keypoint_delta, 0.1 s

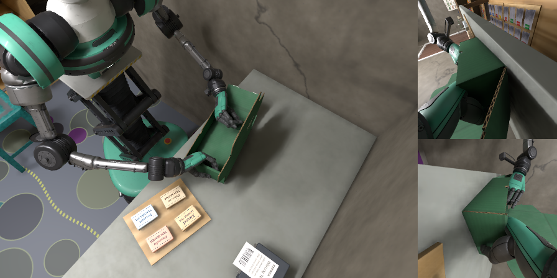R 12 921 356, 68 67 -31, 43 -2 90, 4, tips 18 38 123, 22 57 124, 1 56 124, -12 57 121, -29 59 109. L 122 902 555, 80 36 -48, 51 -1 86, 0, tips 15 -38 123, 21 -50 125, 5 -50 125, -12 -47 120, -28 -88 110. Base. Camera 1755, 1 88 48, 100 -1 0

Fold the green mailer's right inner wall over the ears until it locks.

R497515509510481488506483480t501528487i500496499m504486492r500496498l501499500 L500505501499498497499498497t502473488i498522488m500504499r501504498l500499500 B500500500
